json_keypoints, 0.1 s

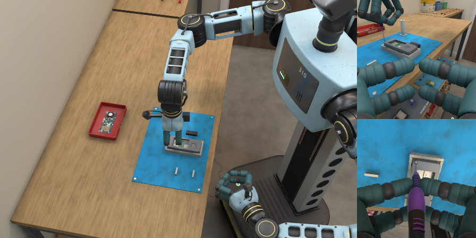R 485 -42 77, -3 0 -100, -35 -94 1, 3, tips 18 -10 107, 19 9 107, -19 5 109, -19 -4 109. L 375 142 76, 11 -99 -12, -99 -11 0, 3, tips 19 10 109, 19 -10 109, -19 -10 109, -19 10 109. Base. Camera 707 680 1135, -19 -59 -79, -95 31 0
{"right": {"points": [489.0, -41.9, 196.7, 489.4, -31.2, 76.6, 481.4, -52.6, 76.9], "thumb": [18.2, -9.7, 107.0], "index": [18.6, 9.3, 107.4], "middle": [-18.6, 4.9, 108.7], "ring": [-18.6, -4.4, 108.9]}, "left": {"points": [361.0, 260.2, 90.1, 363.0, 140.5, 76.2, 386.3, 143.1, 76.2], "thumb": [18.6, 10.0, 109.4], "index": [18.6, -9.6, 108.7], "middle": [-18.6, -9.7, 108.9], "ring": [-18.6, 10.2, 108.8]}, "base": [0.0, 0.0, 0.000]}

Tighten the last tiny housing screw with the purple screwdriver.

{"right": {"points": [490.9, -39.6, 195.2, 492.1, -30.3, 75.1, 482.3, -47.8, 75.3], "thumb": [17.7, 0.2, 99.6], "index": [27.6, -5.7, 93.3], "middle": [-18.6, -13.1, 92.2], "ring": [-18.6, 13.6, 91.6]}, "left": {"points": [361.2, 260.3, 90.0, 363.3, 140.5, 76.1, 386.4, 143.2, 76.1], "thumb": [18.6, 9.7, 108.9], "index": [18.6, -9.8, 108.9], "middle": [-18.6, -9.8, 108.5], "ring": [-18.6, 9.6, 108.6]}}
